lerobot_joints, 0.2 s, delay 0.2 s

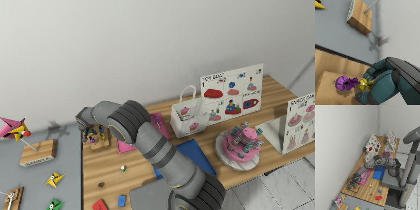R joints -33 52 3 78 -10 21 -13, 524 320 82, 6 -26 -96, 62 77 -17, 32, tips 12 17 104, 18 62 106, 3 61 105. Torso joints 562. Base. Camera 14 134 772, 63 -22 -75, -33 -94 0
{"j1.pos": -33.4, "j2.pos": 51.9, "j3.pos": 2.6, "j4.pos": 78.2, "j5.pos": -10.2, "j6.pos": 20.8, "j7.pos": -13.0, "grip.pos": 39, "thumb_x.pos": 12.1, "thumb_y.pos": 17.4, "thumb_z.pos": 104.3, "index_x.pos": 17.9, "index_y.pos": 61.8, "index_z.pos": 105.7, "middle_x.pos": 3.1, "middle_y.pos": 61.4, "middle_z.pos": 105.5, "t1.pos": 562.1, "forward.pos": 0.0, "left.pos": 0.0, "turn_left.pos": 0.0}

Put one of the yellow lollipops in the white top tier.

{"j1.pos": -33.5, "j2.pos": 52.4, "j3.pos": 2.5, "j4.pos": 78.3, "j5.pos": -10.2, "j6.pos": 20.2, "j7.pos": -12.9, "grip.pos": 37, "thumb_x.pos": 12.6, "thumb_y.pos": 19.8, "thumb_z.pos": 104.3, "index_x.pos": 17.9, "index_y.pos": 58.8, "index_z.pos": 105.7, "middle_x.pos": 3.1, "middle_y.pos": 58.4, "middle_z.pos": 105.5, "t1.pos": 562.1, "forward.pos": 0.2, "left.pos": 0.2, "turn_left.pos": 0.0}
